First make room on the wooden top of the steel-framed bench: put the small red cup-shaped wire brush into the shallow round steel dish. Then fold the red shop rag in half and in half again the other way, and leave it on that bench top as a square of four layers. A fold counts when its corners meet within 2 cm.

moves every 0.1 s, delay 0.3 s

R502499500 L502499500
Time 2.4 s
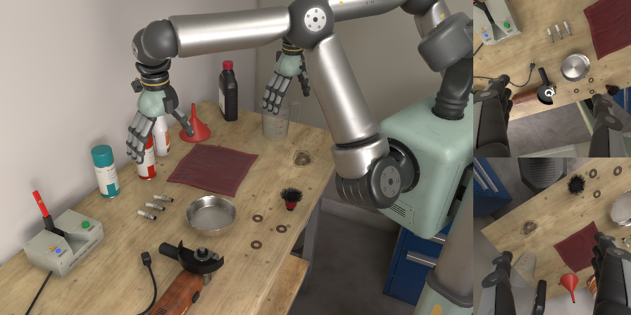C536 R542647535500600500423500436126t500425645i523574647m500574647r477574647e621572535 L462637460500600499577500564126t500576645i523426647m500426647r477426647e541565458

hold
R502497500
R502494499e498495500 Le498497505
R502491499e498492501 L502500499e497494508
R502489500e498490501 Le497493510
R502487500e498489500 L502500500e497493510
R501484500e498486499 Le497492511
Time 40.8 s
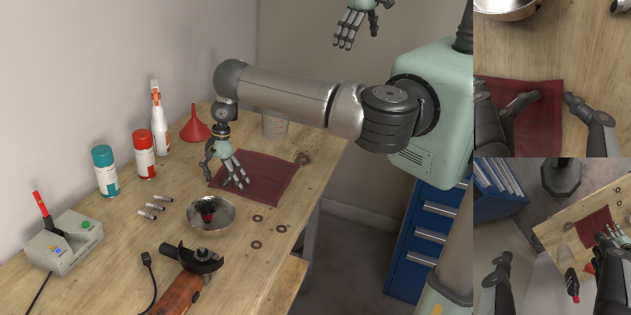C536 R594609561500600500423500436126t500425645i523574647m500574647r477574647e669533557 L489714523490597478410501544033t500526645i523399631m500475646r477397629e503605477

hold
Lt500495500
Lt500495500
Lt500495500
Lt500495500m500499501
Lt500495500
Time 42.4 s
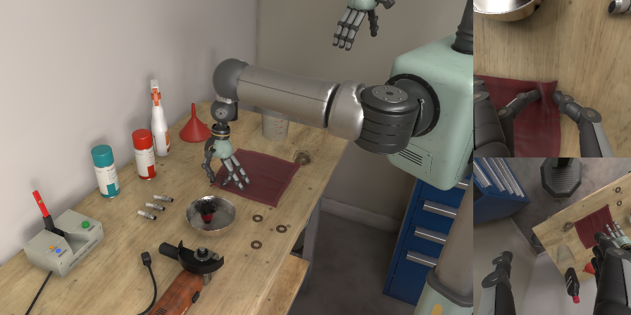C536 R593609561500600500423500436126t500425645i523574647m500574647r477574647e669533557 L488713523489597478410500544019t500509645i523398630m500473646r477397629e503605477

Lt500497499m500505500
Lt500491495i500502501m500518495r500505504
Lt500484490i500505504m500529489r500506505
L500503499t500483489i500507506m500529488r500506505
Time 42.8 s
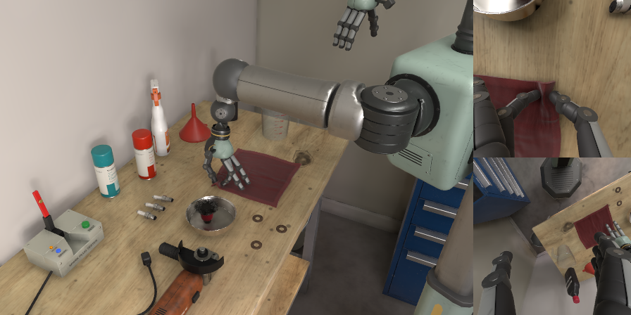C536 R593609561500600500423500436126t500425645i523574647m500574647r477574647e669533557 L488714523489597478410500544012t500504645i523398630m500474646r477397629e503605477

Lt500484490i500506504r500506505
Lt500484491i500504503r500506505
Li500503502r500507505
L502498498i500505503r500507504
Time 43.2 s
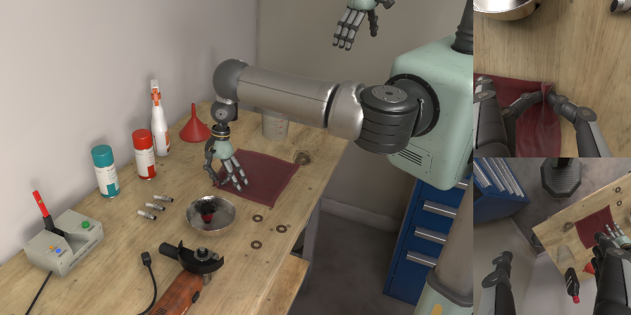C536 R593609561500600500423500436126t500425645i523574647m500574647r477574647e669533557 L489714523489597478410500544002t500500642i523407637m500481644r477404634e503605477

L504491497i500503502r500506504
L506480496i500504502r500507504
L511469495t500489494i500504502m500518494r500507504
L518465492t500494497i500504502m500509498e497471493
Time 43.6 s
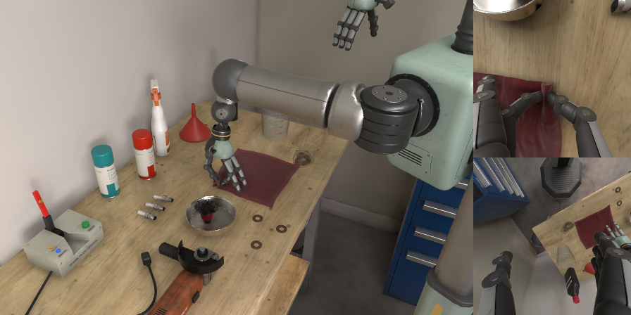C536 R593609561500600500423500436126t500425645i523574647m500574647r477574647e669533557 L489713523489597478410500544002t500500643i523412640m500481644r477411640e503604476

L525467488i500504502r500505502e499468494
L533475484i500504502m500510497r500504502e496481490
L537485482t500491496i500504502m500514496r500504501e493495487
L536495482503500498500t500492497i500503501m500512497r500503501e492502485
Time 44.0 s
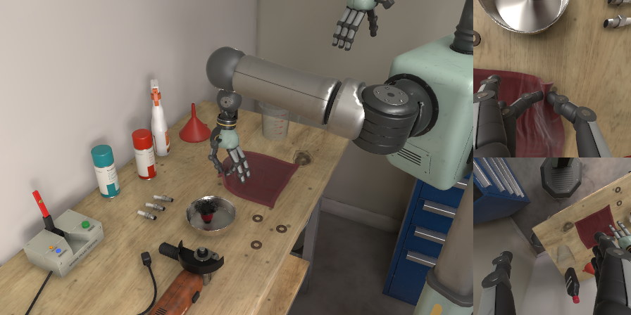C536 R593609560500600500423500436126t500425645i523574647m500574647r477574647e669533557 L496699520489597478410499545003t500501643i523416642m500480645r477418643e501592472

L532504482508499495500t500493497i500503501m500510497e488504475
L528511483511499494500t500492497i500503501m500511497
L525516484513499493500t500490495m500515495
L520518487511499494500t500492496m500512496
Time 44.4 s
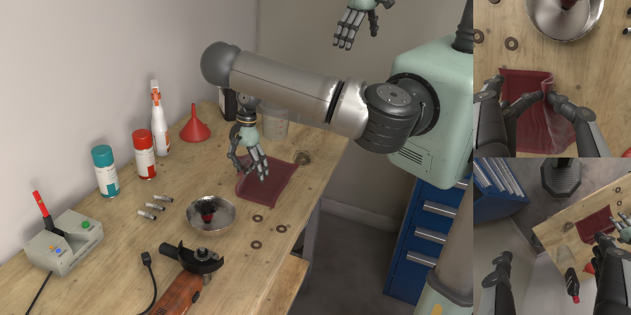C536 R593609561500600500423500436126t500425645i523574647m500574647r477574647e669533558 L510696513490598481411499545003t500501644i523420644m500480645r477422645e498591466

L515517490507500496500t500490495m500515495
L511517494504500498500t500492496m500512496
L508516496
L505512498
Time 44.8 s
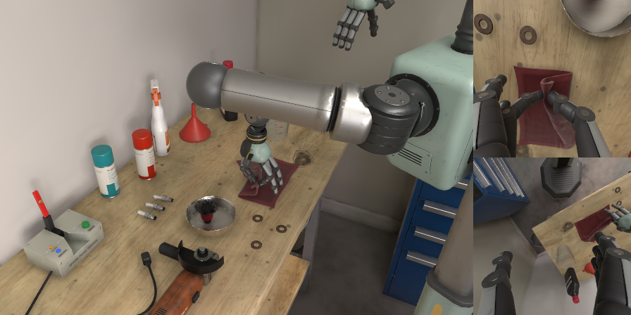C536 R593609560500600500423500436126t500425645i523574647m500574647r477574647e669533557 L520704507499600499410500543003t500501644i523422645m500480645r477422645e491597450

L503505499
hold
hold
hold
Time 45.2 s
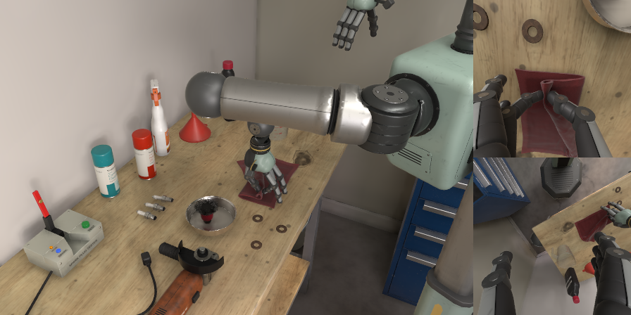C536 R593609561500600500423500436126t500425645i523574647m500574647r477574647e669533557 L522709506500600500410500543003t500501644i523422645m500480645r477422645e491601450

hold
L503500496
L505501492
L506501490
L506501491
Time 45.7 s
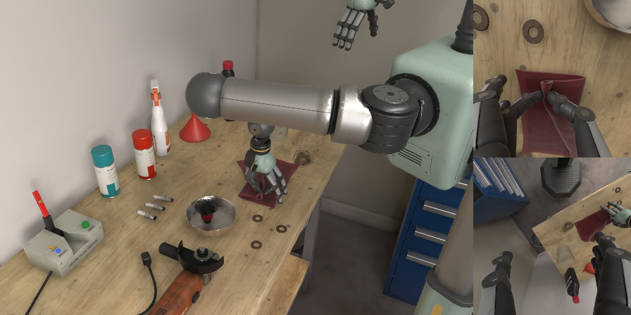C536 R593609561500600500423500436126t500425645i523574647m500574647r477574647e669533557 L523709506500600500410500543003t500501644i523422645m500480645r477422645e491601450

L504500494500501500500t500500499i500494497m500508498r500493497
L502500498t500514501i500484491m500501500r500483491
Lt500523501i500482489m500496501r500481489
Lt500524500i500483489m500495501r500485490
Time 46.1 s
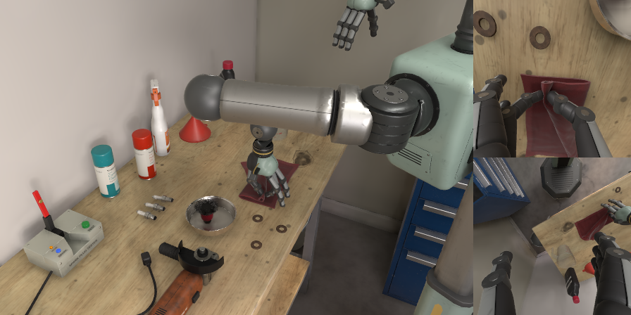C536 R593609560500600500423500436126t500425645i523574647m500574647r477574647e669533557 L525710502500600500410500543003t500501644i523422645m500480645r477422645e491601448

Lt500517500i500488491r500490492
Lt500508500r500493494
hold
L503499499i500497497r500498498
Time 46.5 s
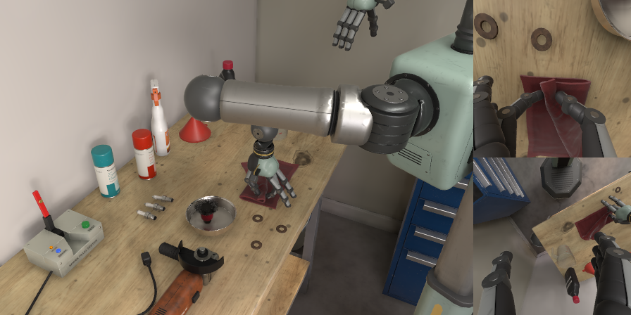C536 R593609561500600500423500436126t500425645i523574647m500574647r477574647e669533557 L525710502500600500410500544026t500521645i523402633m500477646r477403634e491601448

L509499495
L517499491
L525499488
L530498486t500502500m500498500e501500510
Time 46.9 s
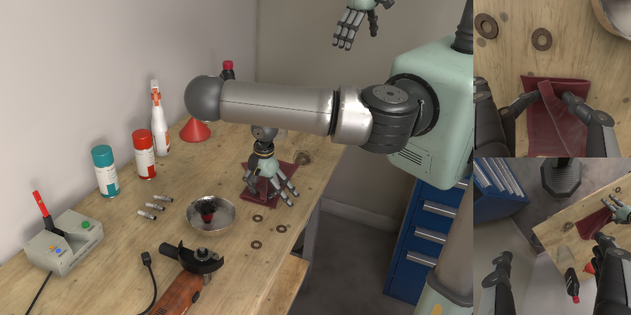C536 R593609560500600500423500436126t500425645i523574647m500574647r477574647e669533557 L525710502500600500410500544032t500525645i523400632m500476646r477398629e491601448

L529495487t500503500m500497500
L522489491
L504479501500498500500
L487472513500496500500
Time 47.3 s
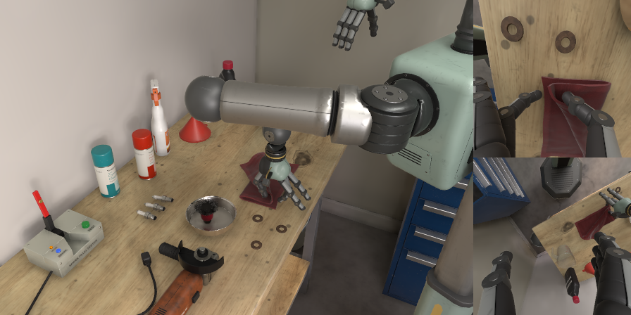C536 R593609560500600500423500436126t500425645i523574647m500574647r477574647e669533557 L536710497500600500410500544033t500526645i523400631m500475646r477398629e491602451

L480480524500490499500
L481492530500485499500
L484499532500482500500
L485500534500482500500e507499521
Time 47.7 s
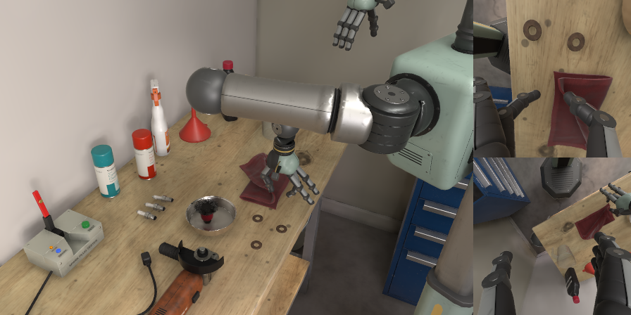C536 R593609561500600500423500436126t500425645i523574647m500574647r477574647e669533558 L535701499500600500408500540037t500528645i523400631m500473646r477398629e492597450

L484500534500482500500
L484500534500482500500
L485500532500482500500
L484500533500481500500
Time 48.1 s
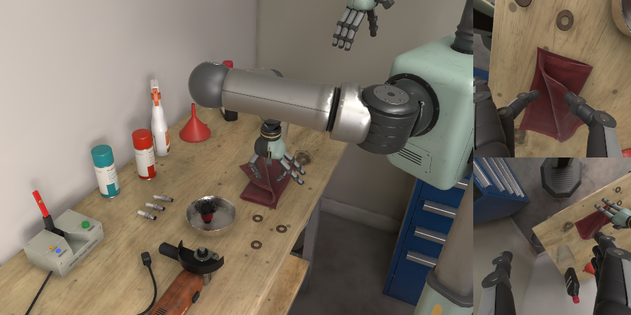C536 R593609561501600500423500436126t500425645i523574647m500574647r477574647e669533557 L528700514500600500401500514037t500528645i523400631m500473646r477398629e494596458

L484500533500481501500
L484500533501482501500
L485500531501483500500
L486501529501484500500
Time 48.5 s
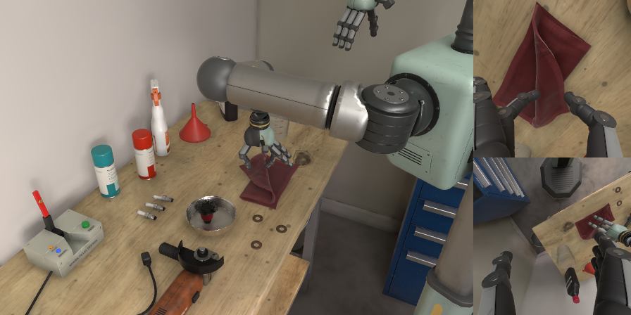C536 R593609561500600500423500436126t500425645i523574647m500574647r477574647e669533557 L521701529501600499401500486037t500528645i523400631m500473646r477398629e498599467

L489500522500488500500
L493499514500492501500
L497499506
L500499501501499500500
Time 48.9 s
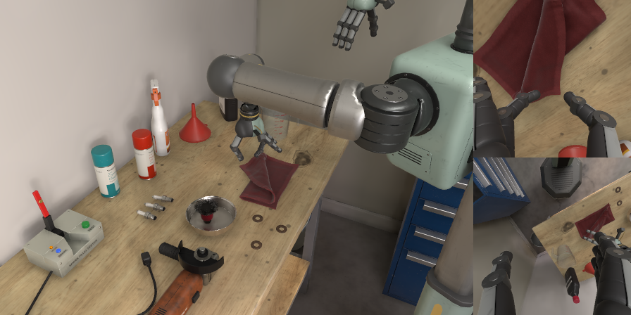C536 R593609561500600500423500436126t500425645i523574647m500574647r477574647e669533557 L514701543501600500408500462037t500528645i523400631m500473646r477398629e503601476

hold
hold
hold
hold
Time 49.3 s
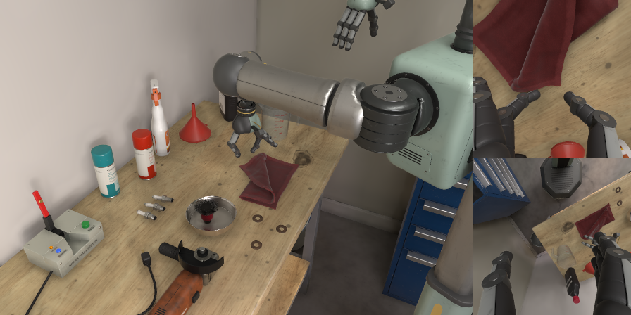C536 R593609561500600500423500436126t500425645i523574647m500574647r477574647e669533557 L513701546500600500410500457037t500528645i523400631m500473646r477398629e503602477

L500500498
hold
hold
hold
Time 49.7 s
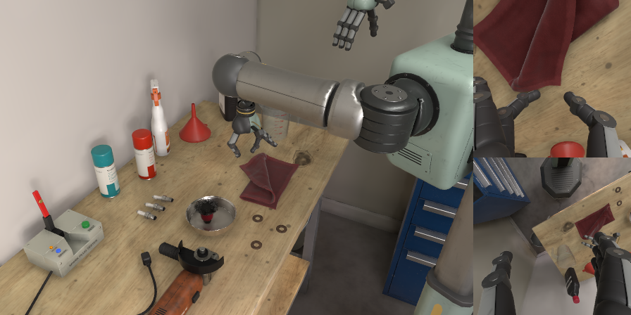C536 R593609561500600500423500436126t500425645i523574647m500574647r477574647e669533557 L513701546500600500410500457037t500528645i523400631m500473646r477398629e503602477

L502505495e500500501
L504513490500501500500
L505520488
L504524489500501501500
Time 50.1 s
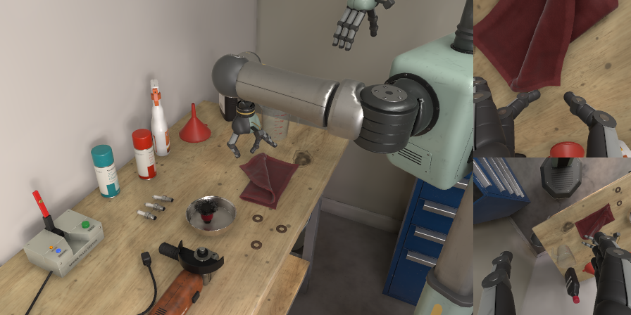C536 R593609561500600500423500436126t500425645i523574647m500574647r477574647e669533557 L513702545500600500410500457037t500528645i523400631m500473646r477398629e503602477

L502522493500501501500
L501518497
L501510499
Lm500499501
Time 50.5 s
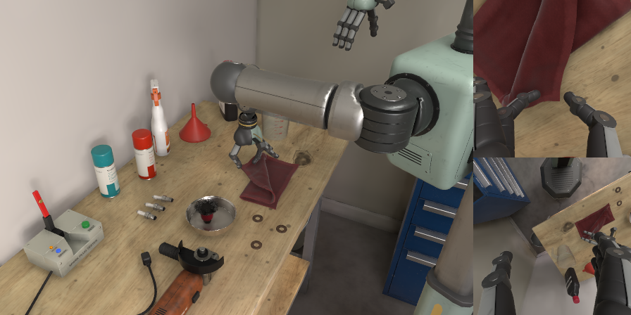C536 R593609561500600500423500436126t500425645i523574647m500574647r477574647e669533557 L514712541500600500409500459037t500528645i523400631m500473646r477398629e502607475

Lt500496500i500498498m500501502
Lt500495500m500502502
Lt500495500
Lt500495500m500503501
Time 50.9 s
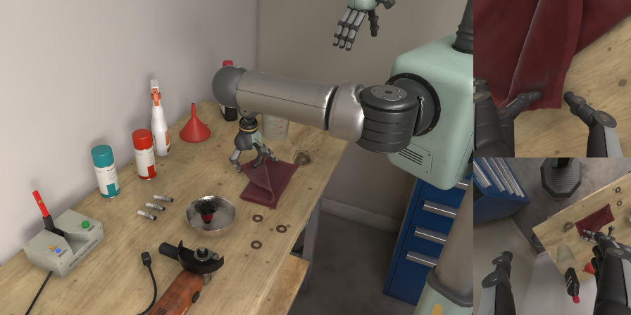C536 R594609560500600500423500436126t500425645i523574647m500574647r477574647e669533558 L514714541500600500409500459036t500528645i523400631m500475645r477398629e503608475

Lt500495500m500503501
Lt500495500m500500501
Lt500495500m500498501
Lt500495500
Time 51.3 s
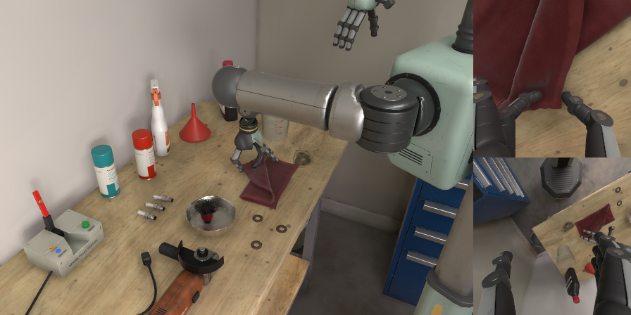C536 R594609561500600500423500436126t500425645i523574647m500574647r477574647e669533558 L515714541500600501409501459028t500523645i523400632m500477646r477398629e503608475

Lt500495500
Lt500495500
Lt500495500m500499501
Lt500495500
Lt500495500m500499501
Lt500495500
Lt500495500
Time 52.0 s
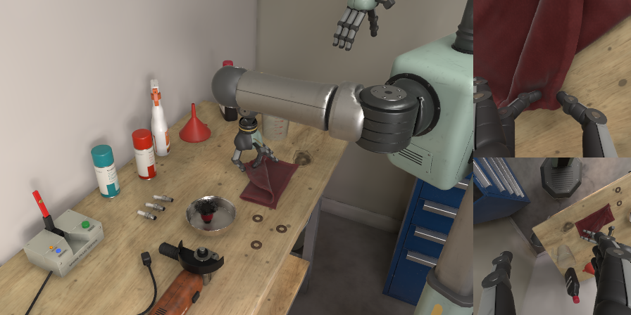C536 R593609561500600500423500436126t500425645i523574647m500574647r477574647e669533558 L514714541500600501409500459021t500514645i523400632m500475646r477398629e502608475

Lt500495500m500499501
Lt500494500
Lt500494500m500499501
Lt500494500
Lt500496498m500504500
Lt500489494i500500499m500517495r500504504
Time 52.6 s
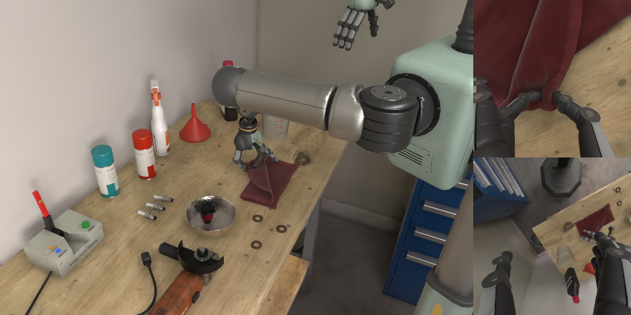C536 R593609561500600500423500436126t500425645i523574647m500574647r477574647e669533558 L514714541500600500409500459015t500507645i523400632m500475646r477398629e502608475

Lt500483490i500503502m500528490r500506505
Lt500482489i500505504m500530488r500506505
Li500505504r500506505
Li500503502m500525490r500506505
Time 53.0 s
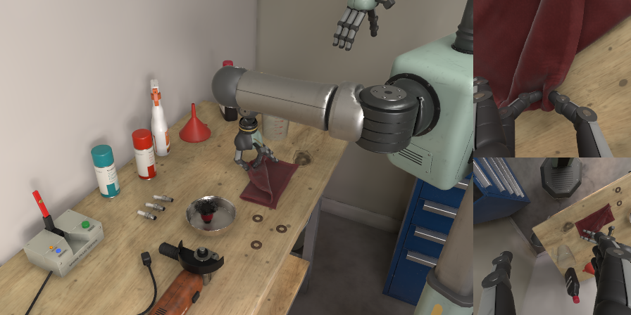C536 R593609561500600500423500436126t500425645i523574647m500574647r477574647e669533558 L515714541500600500409500459002t500501643i523403634m500481644r477400632e503608476

Li500502502r500507505
L501497499i500502501r500506504
L503489499i500502501
L507477500r500505503
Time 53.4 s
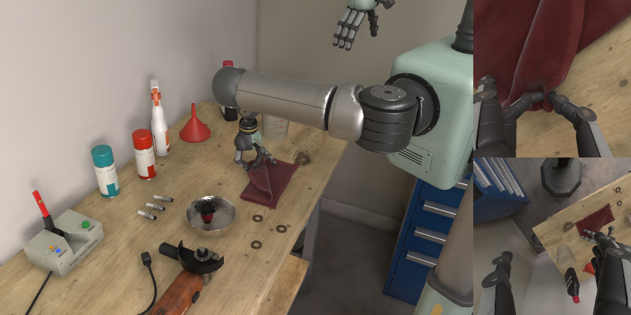C536 R593609561500600500423500436126t500425645i523574647m500574647r477574647e669533557 L515714541500600500409500459002t500501643i523409639m500482644r477407638e503608476

L512465501500501500500t500483490r500505503
L514466500500506500500r500505503
L513476500500512500500
L511487500500516500500r500502501e504489505
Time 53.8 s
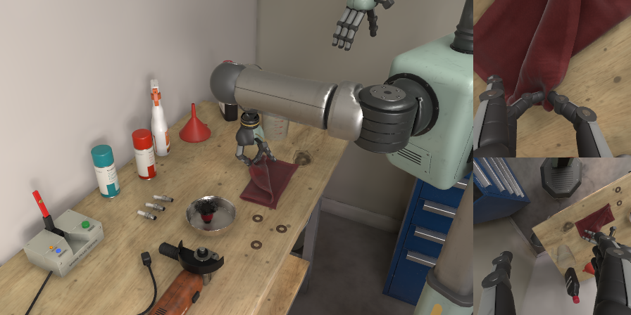C536 R593609561500600500423500436126t500425645i523574647m500574647r477574647e669533557 L517706541500600500409500459002t500501643i523416643m500482644r477413641e502604475

L511491501500518500500m500525489r500502501e504489506
Re498499498 L512492501500519500500
L513494501500518500500r500502501
L514495501500518500500
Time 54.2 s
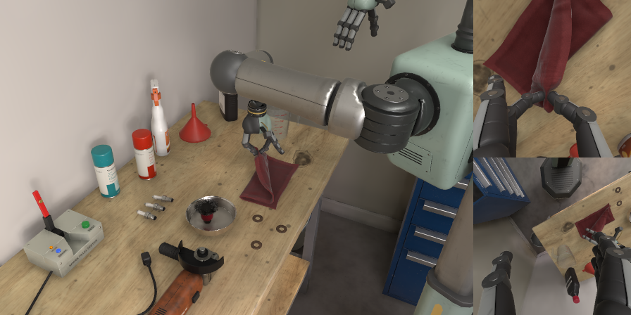C536 R593609561500600500423500436126t500425645i523574647m500574647r477574647e669533558 L522698542500600500402500480002t500501643i523416643m500482644r477417643e503598476

L515497501500518500500
L517502501500518500500
L519506502500518500500r500501500
L520510503500518500500
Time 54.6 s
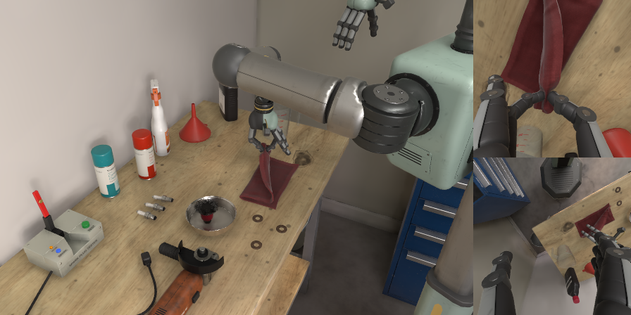C536 R593609561500600500423500436126t500425645i523574647m500574647r477574647e670533557 L528696542500600500400500508001t500501643i523416643m500482644r477418644e504596478

L520513503500518500500r500501500e511503514
L519514502500515500500r500502501
L515514500500511500500r500503501
L511515498500506500500
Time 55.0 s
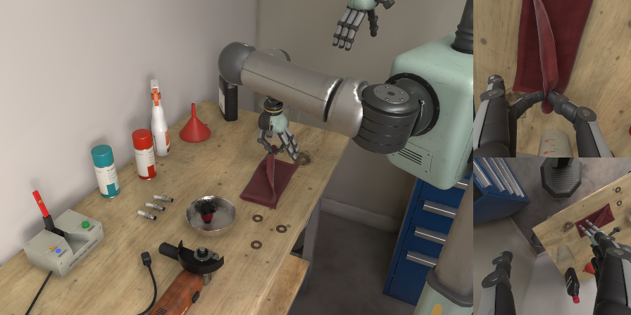C536 R593609561500600500423500436126t500425645i523574647m500574647r477574647e670533557 L536701544500600500406500534001t500501643i523416643m500482644r477420644e508597483

L508517497
L505514497
L502506498501500500500
hold
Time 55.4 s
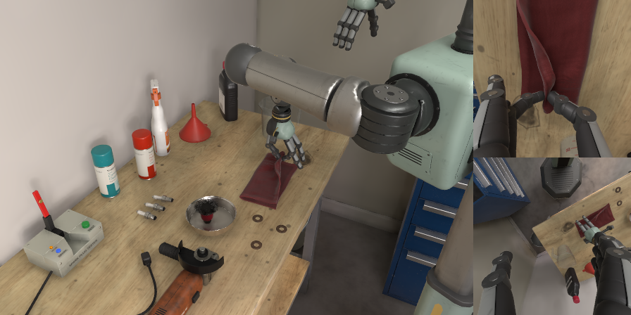C536 R593609561500600500423500436126t500425645i523574647m500574647r477574647e670533557 L541708544500600499410500544001t500501643i523416643m500482644r477423645e510600486

hold
hold
L503500497
L506501496
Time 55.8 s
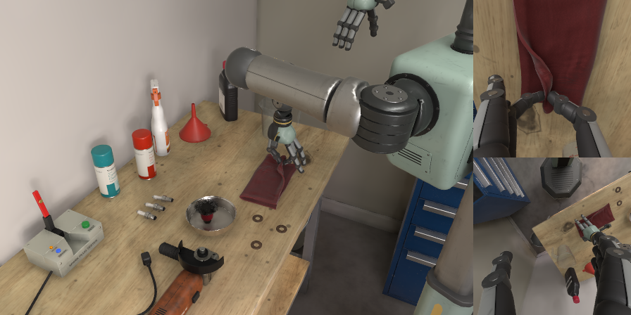C536 R593609561500600500423500436126t500425645i523574647m500574647r477574647e670533557 L541709544500600500410500544001t500501643i523416643m500482644r477423645e510601486

L508501495
L508501495m500525490r500499500
Lt500493495i500492495m500518494r500493497
Lt500511500i500486490m500505500r500486492
Lt500523501m500495502r500482490
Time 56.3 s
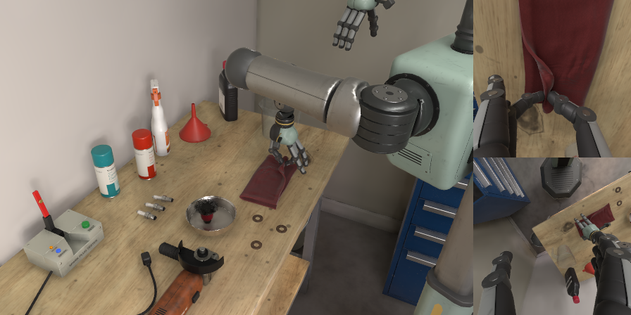C536 R593609561500600500423500436126t500425645i523574647m500574647r477574647e670533557 L543710543500600500410500544001t500501643i523416643m500482644r477423645e510602486

Lt500523501i500487489m500492502r500484489
Lt500519501i500490491m500491502r500487490
Lt500509500m500495501
Lt500503500i500493494
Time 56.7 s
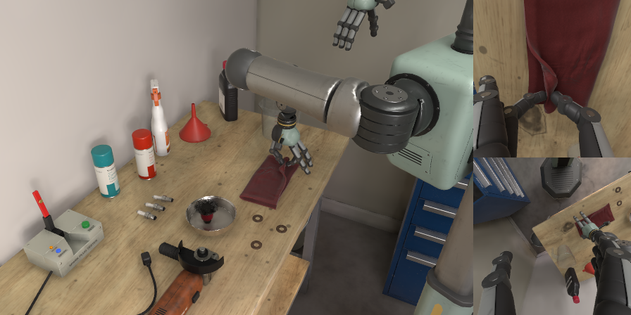C536 R593609561500600500423500436126t500425645i523574647m500574647r477574647e670533557 L544710542500600500410500544014t500514644i523406636m500482645r477408637e511602486

L502499498m500500501
L508499495i500496496
L516499492m500501500
L523500488
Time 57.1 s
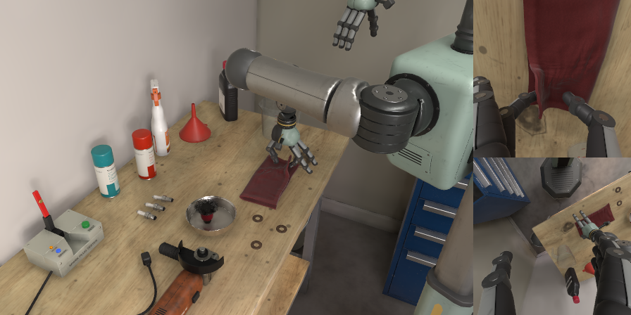C536 R593609561500600500423500436126t500425645i523574647m500574647r477574647e670533557 L544710542500600500410500544033t500526645i523400632m500476646r477398629e511602486

L528499485
L530498485
L528497486500499500500t500501500m500497500e507501508
L517494491499495500500t500502500e505498505
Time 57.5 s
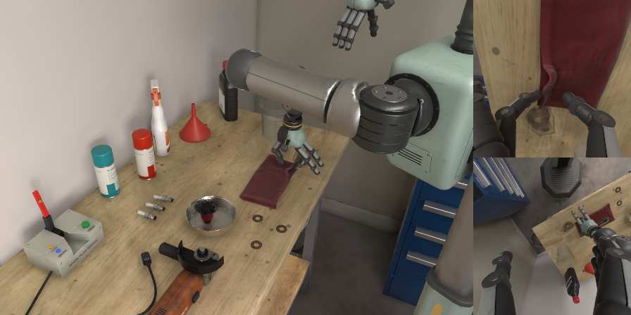C536 R593609561500600500423500436126t500425645i523574647m500574647r477574647e670533557 L552710538500600500410500544032t500526645i523397629m500476647r477398629e511603487

L505489497500490500500m500497500e500496501
L495484501500486499500t500502500e495492496
L490482503500484499500
L489485505500483500500
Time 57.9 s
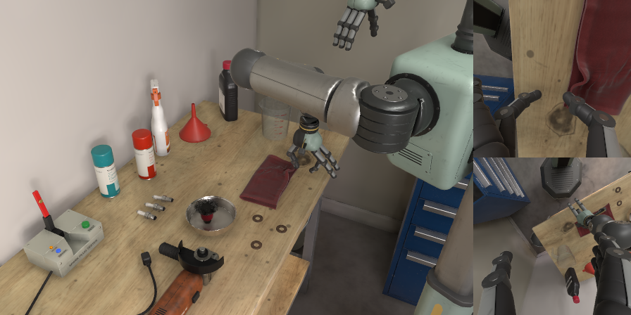C536 R594609561500600500423500436126t500425645i523574647m500574647r477574647e669533557 L561708534500600500408500540035t500527645i523397629m500474647r477398629e513603489

L490490506500483500500
L492493506500483500500
L494496504500483500500
L496498503500482500500
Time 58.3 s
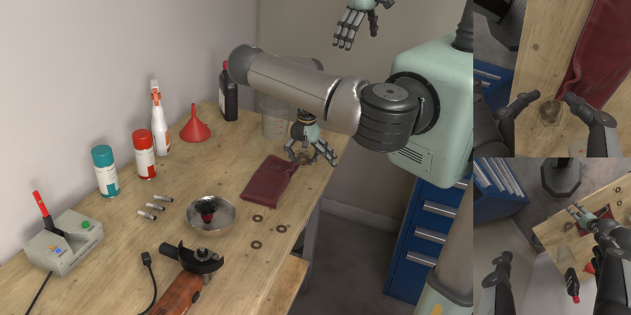C536 R593609561500600500423500436126t500425645i523574647m500574647r477574647e669532557 L557702536500600500401500516038t500528645i523397629m500473647r477398629e511600487

L495498503500482500500
L495499503500483500500
Re497501501 L495499504500483499500e502496502
L495499504500483500500e503492503
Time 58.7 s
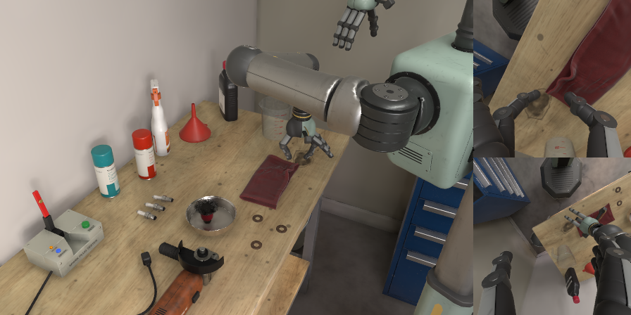C536 R593609561500600500423500436126t500425645i523574647m500574647r477574647e669532557 L555701539500600500401500490038t500529645i523397629m500473647r477398629e511601486

L495498505500483500500e503494503
L496499504500483500500
L495499505500483500500
L495500504500483500500
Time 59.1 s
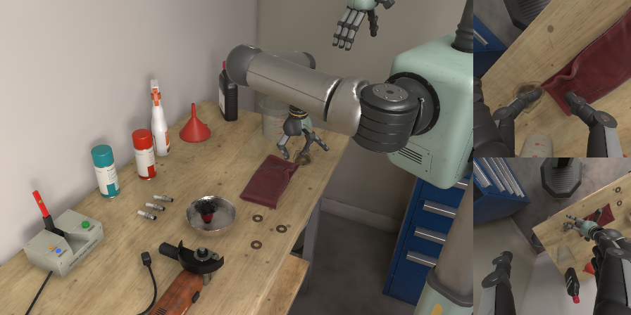C536 R593609561500600500423500436126t500425645i523574647m500574647r477574647e669532557 L552701541500600500407500464038t500529645i523397629m500473647r477398629e511599487

L495499504500483500500e502499502
L495500504500483500500e502493503
L495499504501483500500e501495501
L495498504501483500500
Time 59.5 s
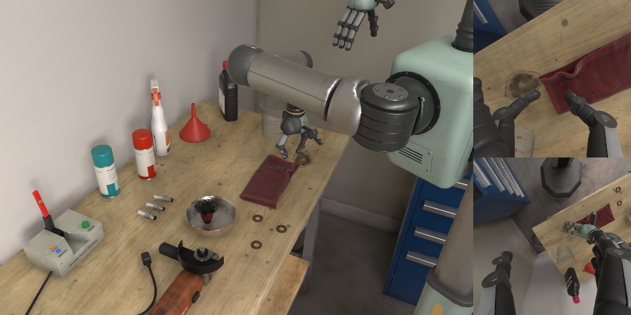C536 R593609561500600500423500436126t500425645i523574647m500574647r477574647e669532557 L550700543500600500419500441038t500529645i523397629m500473647r477398629e512600488

L495499504500483500500
L495499504500484500500
L496500503500485500500
L496500502500488500500
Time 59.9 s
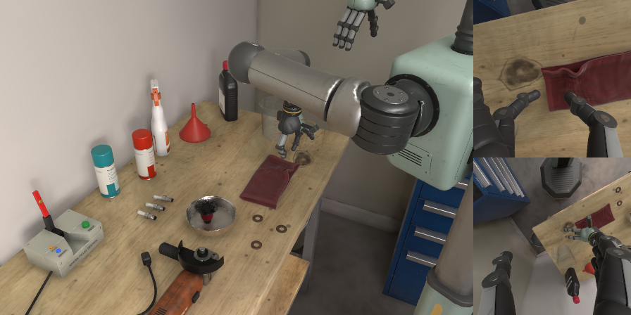C536 R594609561500600500423500436126t500425645i523574647m500574647r477574647e670533557 L548700545500600500434500425038t500529645i523397629m500473647r477398629e512599488

L498499501500492500500
hold
hold
hold
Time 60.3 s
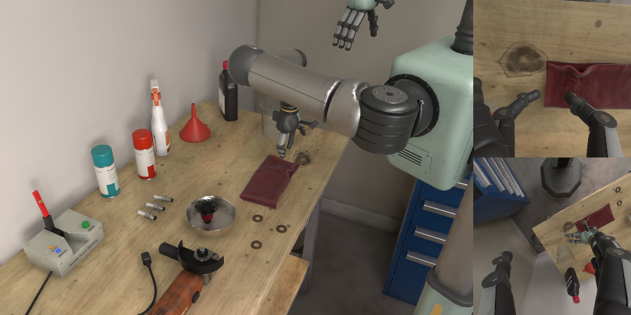C536 R593609561500600500423500436126t500425645i523574647m500574647r477574647e669533557 L546701547500600500454500411038t500529645i523397629m500473647r477398629e512601488

L497507499500500500500
L493515499500499500500
L493523499
L494526499500499500500
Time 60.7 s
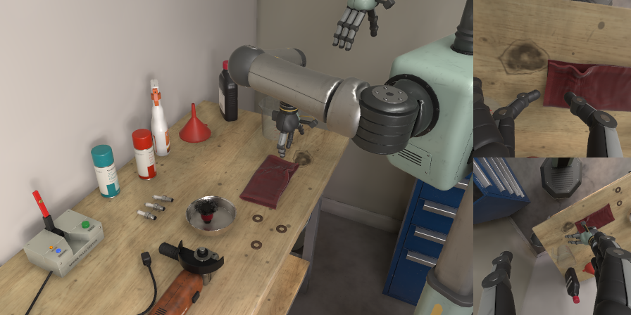C536 R593609561500600500423500436126t500425645i523574647m500574647r477574647e669533557 L546701548500600500455500411038t500529645i523397629m500473647r477398629e512602488

L497524498
L498518498e503510502
L500510499e503504502
hold
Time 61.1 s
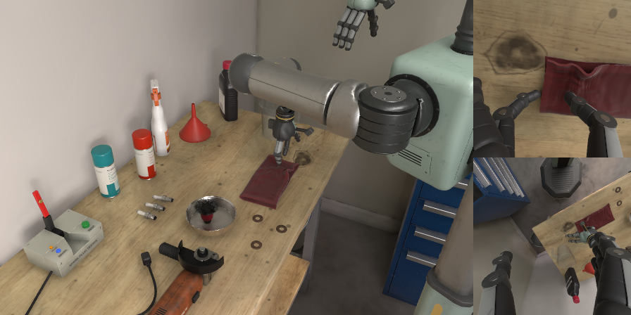C536 R593609561500600500423500436126t500425645i523574647m500574647r477574647e669533557 L543711548500600499457499410038t500529645i523397629m500473647r477398629e513608488

Lt500498501m500504500
Lt500497501m500505500
Lm500505500
Lt500502501m500505500
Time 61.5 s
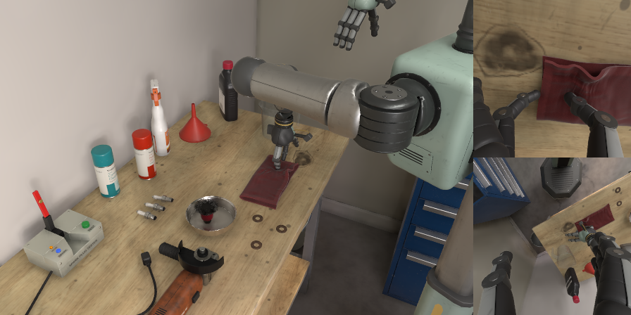C536 R594609560500600500423500436126t500425645i523574647m500574647r477574647e669533557 L543713548499600499457499410037t500528644i523397629m500473647r477398629e514608489

Lm500505500
Lm500505500
Lm500505500
Lm500505500
